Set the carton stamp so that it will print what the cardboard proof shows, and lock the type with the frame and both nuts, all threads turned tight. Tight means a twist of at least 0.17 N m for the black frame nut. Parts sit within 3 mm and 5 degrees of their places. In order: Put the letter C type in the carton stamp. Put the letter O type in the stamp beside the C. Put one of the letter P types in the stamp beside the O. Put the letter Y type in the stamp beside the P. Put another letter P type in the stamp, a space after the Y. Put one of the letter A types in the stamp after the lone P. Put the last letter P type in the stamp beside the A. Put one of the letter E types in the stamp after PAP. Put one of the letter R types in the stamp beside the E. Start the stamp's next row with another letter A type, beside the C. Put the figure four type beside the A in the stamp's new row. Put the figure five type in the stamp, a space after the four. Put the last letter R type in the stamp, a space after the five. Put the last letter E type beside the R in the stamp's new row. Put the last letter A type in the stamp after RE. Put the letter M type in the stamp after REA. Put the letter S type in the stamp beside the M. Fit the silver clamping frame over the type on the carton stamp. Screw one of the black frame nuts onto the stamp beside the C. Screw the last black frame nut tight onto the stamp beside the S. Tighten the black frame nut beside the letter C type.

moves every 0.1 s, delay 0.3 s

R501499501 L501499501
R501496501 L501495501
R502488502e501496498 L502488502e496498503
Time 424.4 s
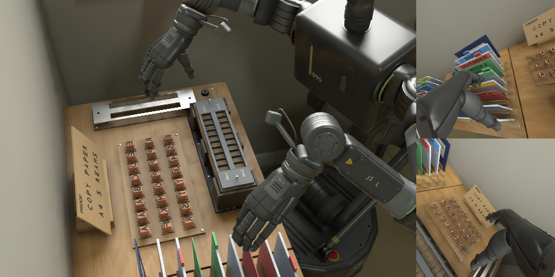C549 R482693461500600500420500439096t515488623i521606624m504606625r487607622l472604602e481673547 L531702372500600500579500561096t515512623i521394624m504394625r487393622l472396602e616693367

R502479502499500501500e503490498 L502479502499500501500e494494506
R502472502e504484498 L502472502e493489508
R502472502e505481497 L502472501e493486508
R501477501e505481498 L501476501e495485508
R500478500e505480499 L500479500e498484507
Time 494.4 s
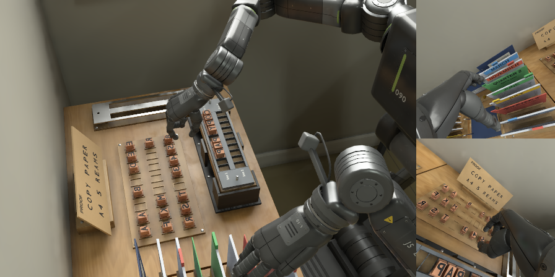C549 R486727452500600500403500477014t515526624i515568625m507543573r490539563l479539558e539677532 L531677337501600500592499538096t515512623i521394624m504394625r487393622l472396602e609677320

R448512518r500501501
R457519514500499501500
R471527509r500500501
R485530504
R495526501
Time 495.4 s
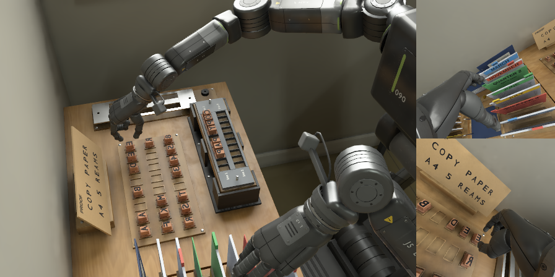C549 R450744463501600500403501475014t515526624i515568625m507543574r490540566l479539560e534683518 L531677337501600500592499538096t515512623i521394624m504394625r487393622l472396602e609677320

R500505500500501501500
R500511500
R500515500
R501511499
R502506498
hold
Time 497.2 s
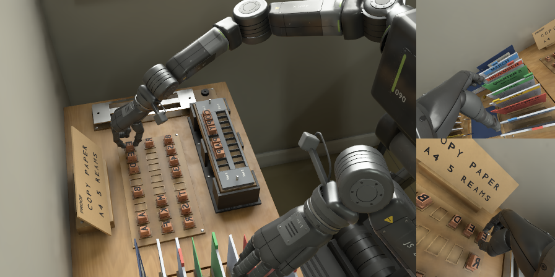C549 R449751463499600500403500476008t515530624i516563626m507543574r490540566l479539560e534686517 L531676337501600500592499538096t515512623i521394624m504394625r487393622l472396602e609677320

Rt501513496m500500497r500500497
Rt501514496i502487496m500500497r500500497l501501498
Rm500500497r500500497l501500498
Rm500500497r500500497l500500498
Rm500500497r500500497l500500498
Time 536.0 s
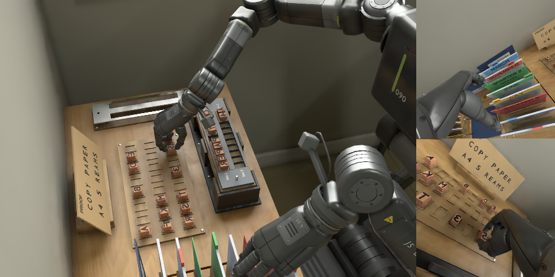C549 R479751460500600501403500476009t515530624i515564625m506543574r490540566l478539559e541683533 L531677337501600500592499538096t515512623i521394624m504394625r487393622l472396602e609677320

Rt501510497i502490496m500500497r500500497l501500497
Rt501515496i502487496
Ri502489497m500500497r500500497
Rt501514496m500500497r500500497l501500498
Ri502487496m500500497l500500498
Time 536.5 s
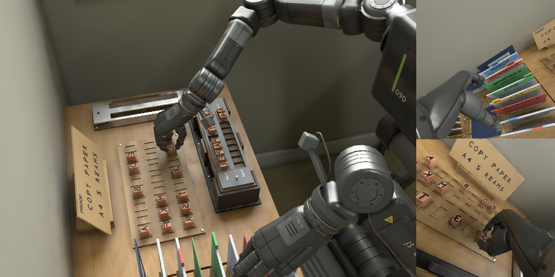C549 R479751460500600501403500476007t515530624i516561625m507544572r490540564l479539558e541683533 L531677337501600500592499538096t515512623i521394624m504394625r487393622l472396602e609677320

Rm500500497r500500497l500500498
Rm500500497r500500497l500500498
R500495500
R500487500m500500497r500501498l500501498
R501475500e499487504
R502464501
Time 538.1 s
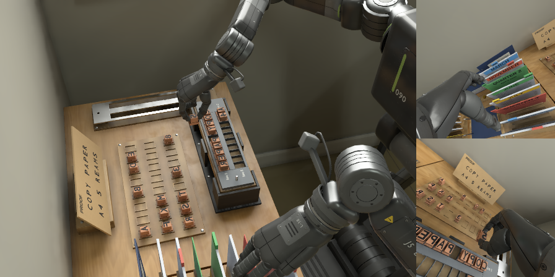C549 R498723464499600500403499477006t515532624i516561625m507545563r490542556l478542551e548672545 L531676337501600500592499538096t515512623i521394624m504394625r487393622l472396602e609677320

R517522501
R508520500500500499500
R503513499
hold
R501501500
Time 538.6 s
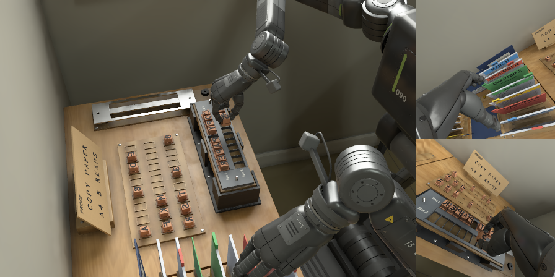C549 R517728467500600500403500477006t515532624i516561625m507545563r490542556l478542551e553673551 L531676337501600500592499538096t515512623i521394624m504394625r487393622l472396602e609677320

hold
hold
R500499500500501500500
R500500500500502500500
R500502499500502500500
R501504500
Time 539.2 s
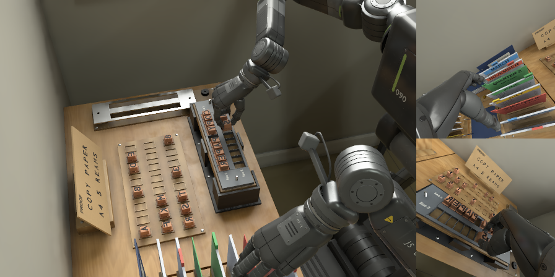C549 R517732466500600500403500477006t515532624i516561625m507545563r490542556l478542551e553674550 L531676337501600500592499538096t515512623i521394624m504394625r487393622l472396602e609677320

R501505500
R501505500
R501504500
R502503500
R502501500
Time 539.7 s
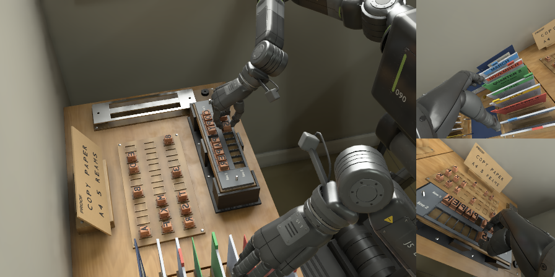C549 R517734466501600500402501479006t515532624i516561625m507545563r490542556l478542551e553675550 L531677337501600500592499538096t515512623i521394624m504394625r487393622l472396602e609677320

R502501500
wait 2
Rt502509498i501490497r500501500
Rt501503499i500497499
Rt500499500i500501500r500499500
Rt500499500i500501500r500499500
Rt500498500i500502500
Rt500498500i500502500
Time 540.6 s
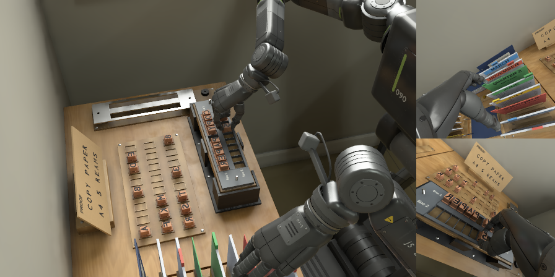C549 R517735466500600500402500479007t515531624i516562625m507545563r490543556l478542551e553675550 L531677337501600500592499538096t515512623i521394624m504394625r487393622l472396602e609677320

Rt500497500i500503500
Ri500504500
Rt500499500
Ri500504501
hold
Ri500504501
R500499500
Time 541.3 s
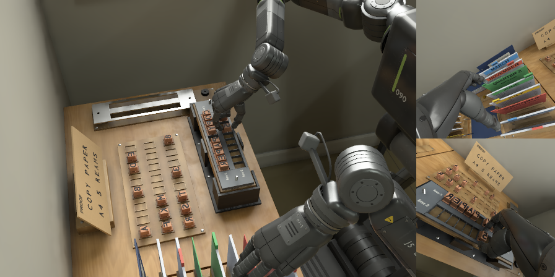C549 R517735466500600500402500479013t515527624i516565625m507545563r490542556l478542551e553676550 L531676337501600500592499538096t515512623i521394624m504394625r487393622l472396602e609677320

R500493500
R500486499
R499476495m500499503r500499502l500499502e495490497
R497472488t500499500i499499500m500499507r500499504l500499503
R491479472m500498507l501498506
R484491458m500500506r500499506l500499504
R480500450m500500502l500500502
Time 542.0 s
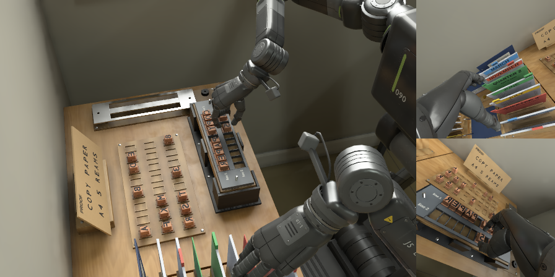C549 R517731466500600500402501479014t515527624i516569626m507545564r490541557l478542551e552674549 L531677337501600500592499538096t515512623i521394624m504394625r487393622l472396602e609677320

R480504449m500500502r500500504l500500502
R481505449500499501500m499500502r500500502
R482505450r500500502
R482505450m500501502l501500501
R481506450499499501500
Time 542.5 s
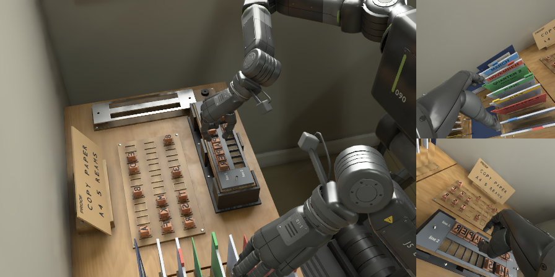C549 R509726446501600500402501479014t515527624i515568626m507543571r490540564l478540557e538676531 L531677336501600500592499538096t515512623i521394624m504394625r487393622l472396602e609677320

R481505450
R481506451500499500500l500499501
R482510453500499500500
R484516459
R489524470499499501500
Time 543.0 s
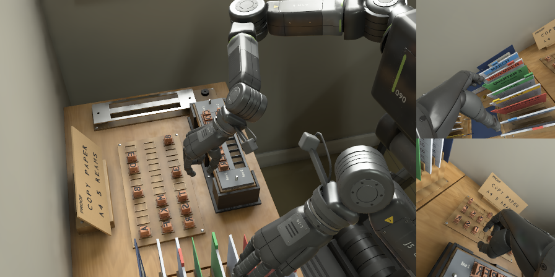C549 R500730421500600500403500477014t515526624i515568626m507544574r490540566l479540558e530679506 L531677336501600500592499538096t515512623i521394624m504394625r487393622l472396602e609677320

R494528483
R498526494
R500519500
R501510501
R501503501
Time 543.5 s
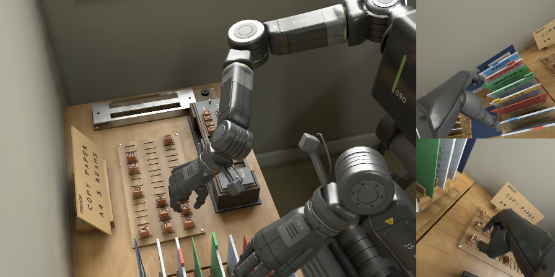C549 R493739402501600501403501476014t515526624i515568626m507544574r490540566l479539559e530684487 L531677336501600500592499538096t515512623i521394624m504394625r487393622l472396602e609677320

hold
hold
R501506502
R501513502
R501516502
R501512501
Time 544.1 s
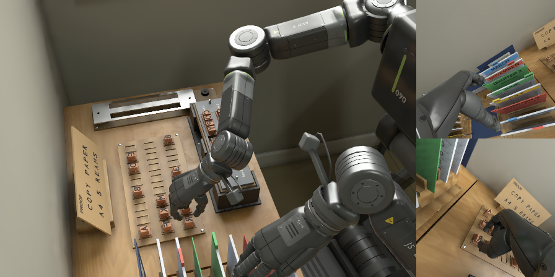C549 R493745402500600500403500476014t515526624i515568626m507544574r490540566l479539559e531686486 L531677336500600500592499538096t515512623i521394624m504394625r487393622l472396602e609677320

R501506501
R501502500
hold
R501499501
hold
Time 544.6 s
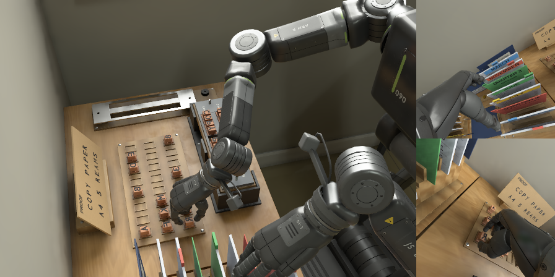C549 R493751402500600500403500476014t515526624i515568626m507544574r490540566l479539559e531689486 L531677336501600500592499538096t515512623i521394624m504394625r487393622l472396602e609677320

Rt500503501i500494500
hold
Rt500504500i500493499
Rt500505500i501493500
Rt500502500i500498500
Rt501507498i501494498m500500499r500500499
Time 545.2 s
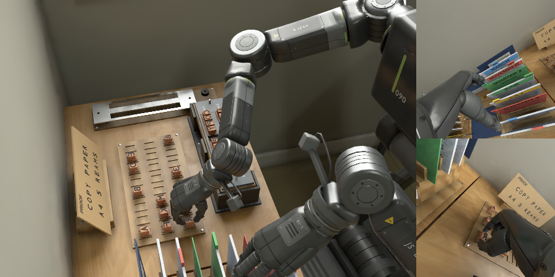C549 R493751402500600500403500476010t515529625i515563626m507544574r490540566l479539559e531689486 L531677336501600500592499538096t515512623i521394624m504394625r487393622l472396602e609677320

Rt501512496i502489496m500500497r500500497l501500497
Rt501515495i502486495
Ri502486495m500500497r500500497
Rt501514496i502485495m500500497r500500497l501500497
Rm500500497r500500497
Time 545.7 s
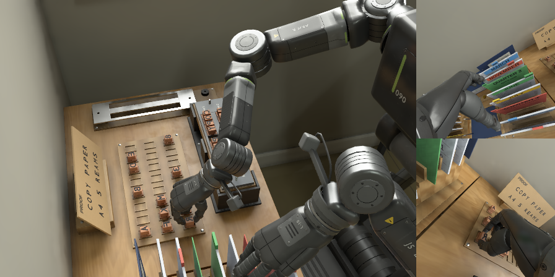C549 R493751402500600500403500476007t515531624i516561626m507544572r490540564l479539558e531689486 L531677336501600500592499538096t515512623i521394624m504394625r487393622l472396602e609677320

Rm500500497r500500497
R501495501m500500497r500500497l500500498
R500487501
R500475501m500500497r500501498l500501498
R501464501
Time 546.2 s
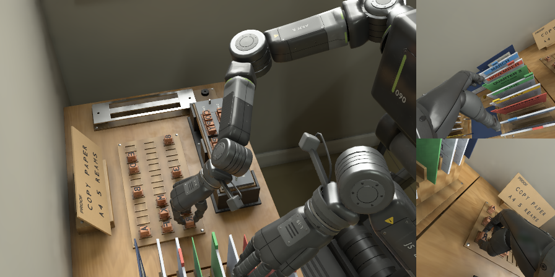C549 R493751402500600500403500476006t515531624i515560625m507544568r491540560l480539554e531689486 L531677336501600500592499538096t515512623i521394624m504394625r487393622l472396602e609677320

R503455504m500500497r499501499l500501499
R505450510
R510453522m500501498r499501499l500501499
R517464534
R522478545500501500500
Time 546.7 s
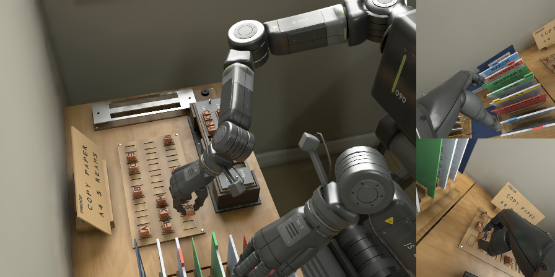C549 R494736403500600500403500476006t515531624i515560625m507544564r490540558l479540552e530683487 L531677336501600500592499538096t515512623i521394624m504394625r487393622l472396602e609677320

R525489550r500502499l500501500
R526497551
R526500551
R526501551
R526501551500501499500
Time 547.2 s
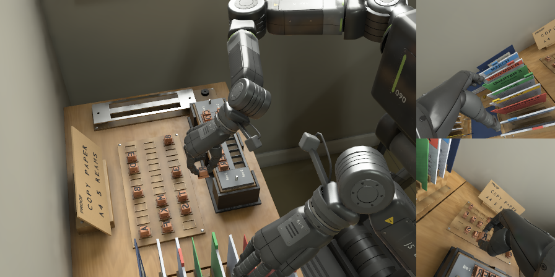C549 R503722421499600500403499477007t515531624i515560625m507545562r490542556l478542551e529675505 L531677336500600500592499538096t515512623i521394624m504394625r487393622l472396602e609677320

R526501550
R525501548
R521507540
R515516526
R508522513
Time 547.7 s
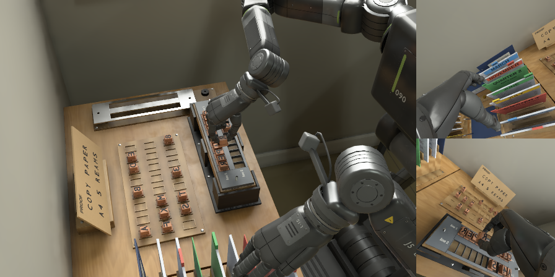C549 R515723447499600499403499478007t515531624i515560625m507545562r490543556l478542551e538674530 L531677337501600500592499538096t515512623i521394624m504394625r487393622l472396602e609677320

R504520504
R502513500
hold
hold
hold
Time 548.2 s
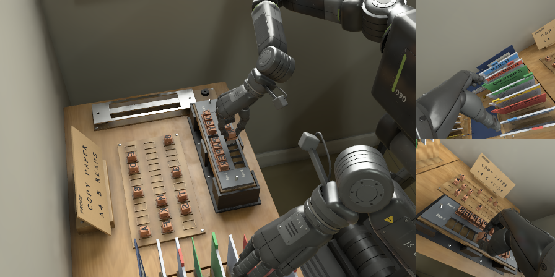C549 R520731456500600499403500477007t515531624i515560625m507545562r490543556l478542551e546676542 L531677337501600500592499538096t515512623i521394624m504394625r487393622l472396602e609677320

hold
R499499500
R498500500
R499502500
R501503500
R501504500
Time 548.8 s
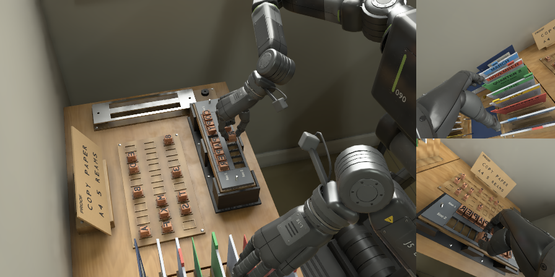C549 R520732456500600500403500477007t515531624i515560625m507545562r490543556l478542551e545677541 L531676337501600500592499538096t515512623i521394624m504394625r487393622l472396602e609677320

R501505500
R501505500
R501504500
R502502500
hold
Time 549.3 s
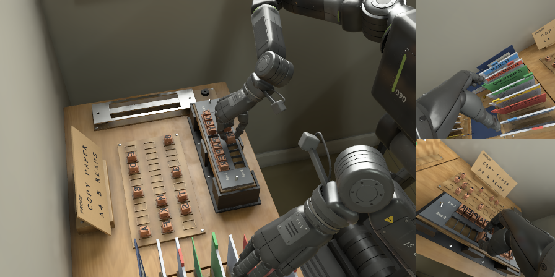C549 R519734456500600500403500478007t515531624i515560625m507545562r490543556l478542551e545677541 L531676337501600500592499538096t515512623i521394624m504394625r487393622l472396602e609677320

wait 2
Rt501507498i501493498
Rt500501500i500500501
Rt500499500i500501500
Rt500498500i500501500
Rt500498500i500502499
Rt500498500i499503500
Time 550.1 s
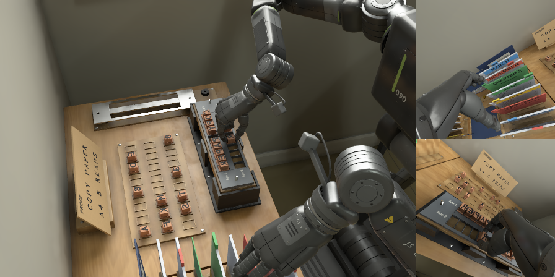C549 R519735456500600499403500477009t515530624i515561626m507545562r490543556l478542551e545678541 L531677337501600500592499538096t515512623i521394624m504394625r487393622l472396602e609677320

Rt500496500i499507500m500499504r500499502l501498502
Ri499507500r500498506l500499503
Rt501499500i500507500m499499508r500499505l501498505
Rt500501500i500505500m499500505r500499503l500499504
Rt500501500i500505500m499501504r500500502
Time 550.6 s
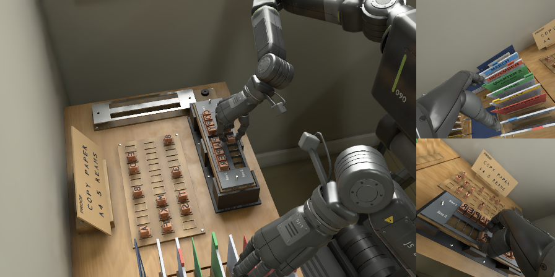C549 R520735456500600499403500477014t515526624i515565625m507545564r490542557l478541552e545678541 L531677337501600500592499538096t515512623i521394624m504394625r487393622l472396602e609677320

Rm500500502r500500502l500500502
R500497500m500500502r500500502
R500491500i499504501m500500502r500500502l500500502
R497481500m500500502r500500502
R493472500i500499501
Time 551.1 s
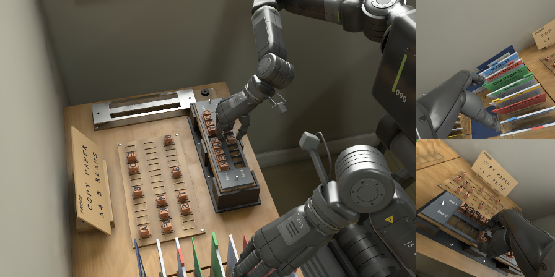C549 R520735456500600500403500477015t515526624i515568625m506544571r490541563l478540557e546678541 L531676337500600500592499538096t515512623i521394624m504394625r487393622l472396602e609677320

R481473500i500496500m500500502r500499501l501500501
R465485499m500500501r500499501
R453496499
R448503499
R446504499
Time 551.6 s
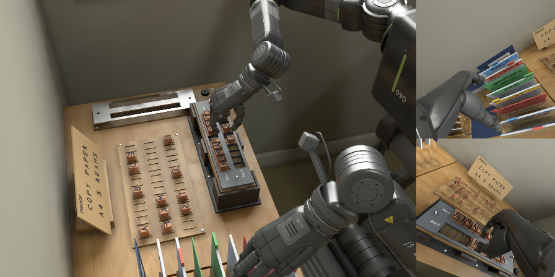C549 R514726456500600500403500478016t515526624i515569626m506544574r490540565l479539559e545674541 L531676337500600500592499538096t515512623i521394624m504394625r487393622l472396602e609677320

R447505499500499501500
R447505499
R447506499
R447506499
R447505499
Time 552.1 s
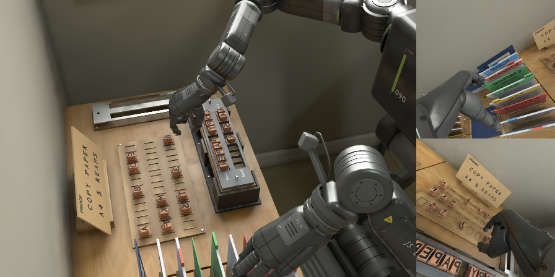C549 R488728455501600500403501477015t515526624i515568626m506544574r490540566l479539560e541675536 L531677337501600500592499538096t515512623i521394624m504394625r487393622l472396602e609677320

R450508499500499501500
R453514499
R463521499
R476527499
R489527499
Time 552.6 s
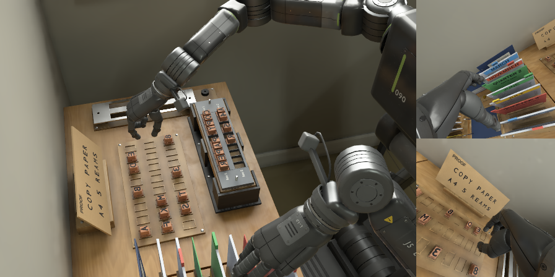C549 R461732454501600500403501476015t515526624i515568626m506544574r490540566l479539560e535677524 L531677337501600500592499538096t515512623i521394624m504394625r487393622l472396602e609677320

R497523500
R501515500
R502507500
hold
hold
